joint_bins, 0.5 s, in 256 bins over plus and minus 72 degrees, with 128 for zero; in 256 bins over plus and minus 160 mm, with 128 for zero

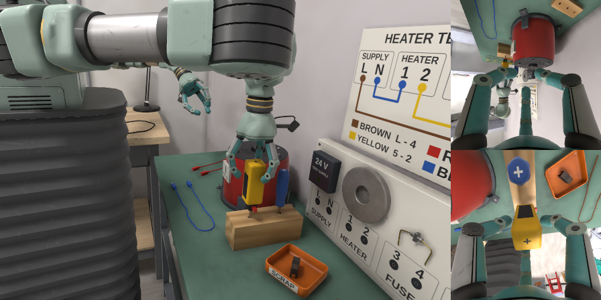R joints 97 48 -106 110 -118 95 -14, 462 -247 199, -2 -2 -100, -68 -74 3, 56, tips 0 -36 146, 31 18 146, -31 18 147. L joints 71 63 -75 118 -93 52 81, 477 153 267, 25 -72 -64, 71 59 -39, 35, tips 0 26 146, 22 -13 147, -22 -13 146. Torso joints 465. Base. Camera 149 -770 481, 39 85 -35, 92 -40 5

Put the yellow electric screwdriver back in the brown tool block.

148 134 135 146 138 147 130 101 128 128 128 128 128 128 128 128 128 128 128 128 128 128 128 128 64 128 128 128 128 128 128 128 128 128 128 128 128 128
